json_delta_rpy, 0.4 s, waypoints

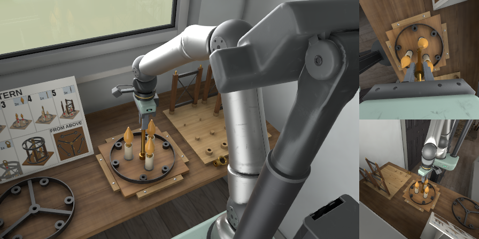R 522 41 955, 0 0 -100, 98 -19 0, 20. Camera -203 416 1719, 60 -44 -67, -51 -85 10

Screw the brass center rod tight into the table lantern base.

{"arm": {"position": {"x": -0.1, "y": -0.3, "z": 0.0}, "rotation": {"roll": -0.1, "pitch": 0.4, "yaw": -50.1}, "grip": 0.00}}
